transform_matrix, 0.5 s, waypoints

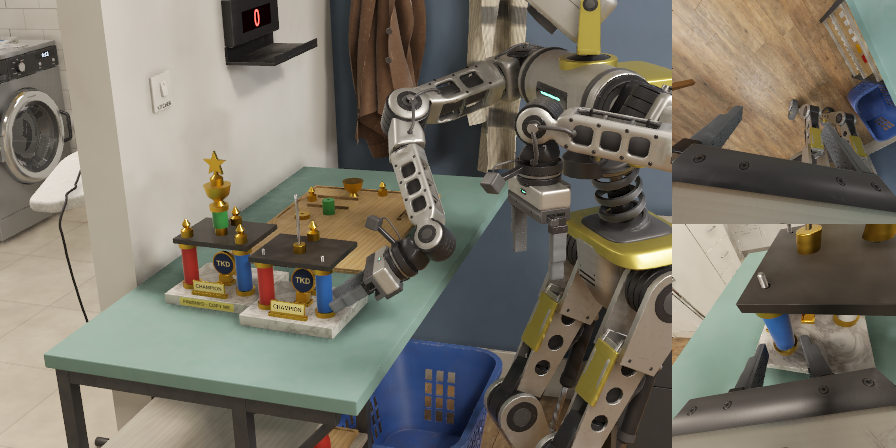R 532 9 55, 79 -30 -53, -35 -94 1, 46. L 308 350 229, 0 0 -100, 0 -100 0, 110. Base. Camera 937 1616 793, -23 -91 -34, -96 26 -5
right matrix: 0.500 -0.347 0.793 0.532 -0.179 -0.938 -0.298 0.009 0.847 0.007 -0.531 0.055; gripper: 0.046
left matrix: 1.000 0.001 0.000 0.308 0.001 -1.000 -0.002 0.350 0.000 0.002 -1.000 0.229; gripper: 0.110
base: 0.000 0.000 0.000

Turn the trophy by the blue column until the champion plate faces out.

right matrix: 0.497 -0.347 0.795 0.557 -0.185 -0.938 -0.294 -0.001 0.848 -0.001 -0.531 0.055
left matrix: 1.000 0.000 0.000 0.307 0.000 -1.000 -0.002 0.351 0.000 0.002 -1.000 0.229
